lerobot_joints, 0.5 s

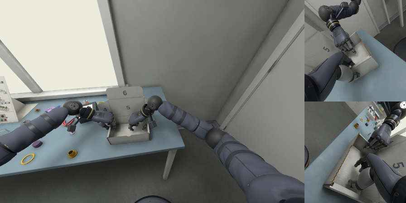R joints 53 18 -58 94 68 -75 -30, 493 40 35, 7 -3 -100, 2 100 -3, 31, tips 15 15 125, 15 79 126, 6 44 74, -10 40 66, -21 39 59. L joints 59 55 -65 95 110 -63 -61, 501 188 49, 3 -14 -99, -5 99 -14, 0, tips 14 -36 126, 17 -55 124, 6 -46 61, -11 -43 56, -22 -42 51. Torso joints 630. Base. Camera 129 -9 551, 76 -8 -65, -10 -99 0
{"right_j1.pos": 53.2, "right_j2.pos": 17.7, "right_j3.pos": -57.9, "right_j4.pos": 93.7, "right_j5.pos": 68.3, "right_j6.pos": -74.9, "right_j7.pos": -29.8, "right_grip.pos": 33, "right_thumb_x.pos": 15.3, "right_thumb_y.pos": 14.8, "right_thumb_z.pos": 124.6, "right_index_x.pos": 15.1, "right_index_y.pos": 78.5, "right_index_z.pos": 125.6, "right_middle_x.pos": 5.8, "right_middle_y.pos": 43.6, "right_middle_z.pos": 74.3, "right_ring_x.pos": -10.0, "right_ring_y.pos": 40.2, "right_ring_z.pos": 66.4, "right_little_x.pos": -21.1, "right_little_y.pos": 39.2, "right_little_z.pos": 59.4, "left_j1.pos": 58.6, "left_j2.pos": 55.4, "left_j3.pos": -65.1, "left_j4.pos": 95.2, "left_j5.pos": 110.4, "left_j6.pos": -62.9, "left_j7.pos": -61.1, "left_grip.pos": 0, "left_thumb_x.pos": 14.0, "left_thumb_y.pos": -35.8, "left_thumb_z.pos": 125.7, "left_index_x.pos": 16.5, "left_index_y.pos": -54.8, "left_index_z.pos": 124.2, "left_middle_x.pos": 6.1, "left_middle_y.pos": -46.3, "left_middle_z.pos": 60.8, "left_ring_x.pos": -10.5, "left_ring_y.pos": -43.0, "left_ring_z.pos": 55.7, "left_little_x.pos": -21.8, "left_little_y.pos": -41.7, "left_little_z.pos": 50.7, "t1.pos": 629.6, "forward.pos": 0.0, "left.pos": 0.0, "turn_left.pos": 0.0}

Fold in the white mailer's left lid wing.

{"right_j1.pos": 50.8, "right_j2.pos": 17.5, "right_j3.pos": -59.0, "right_j4.pos": 90.7, "right_j5.pos": 67.3, "right_j6.pos": -71.9, "right_j7.pos": -32.9, "right_grip.pos": 33, "right_thumb_x.pos": 15.3, "right_thumb_y.pos": 14.0, "right_thumb_z.pos": 124.7, "right_index_x.pos": 14.8, "right_index_y.pos": 80.3, "right_index_z.pos": 125.9, "right_middle_x.pos": 5.8, "right_middle_y.pos": 43.6, "right_middle_z.pos": 74.7, "right_ring_x.pos": -10.1, "right_ring_y.pos": 40.8, "right_ring_z.pos": 66.5, "right_little_x.pos": -20.5, "right_little_y.pos": 39.1, "right_little_z.pos": 59.5, "left_j1.pos": 57.4, "left_j2.pos": 54.0, "left_j3.pos": -65.7, "left_j4.pos": 92.5, "left_j5.pos": 110.8, "left_j6.pos": -62.9, "left_j7.pos": -62.9, "left_grip.pos": 0, "left_thumb_x.pos": 16.6, "left_thumb_y.pos": -56.8, "left_thumb_z.pos": 118.5, "left_index_x.pos": 18.0, "left_index_y.pos": -44.2, "left_index_z.pos": 119.7, "left_middle_x.pos": 6.0, "left_middle_y.pos": -45.4, "left_middle_z.pos": 62.7, "left_ring_x.pos": -10.3, "left_ring_y.pos": -42.8, "left_ring_z.pos": 55.9, "left_little_x.pos": -21.4, "left_little_y.pos": -41.7, "left_little_z.pos": 50.7, "t1.pos": 627.9, "forward.pos": 0.0, "left.pos": 0.0, "turn_left.pos": 0.0}
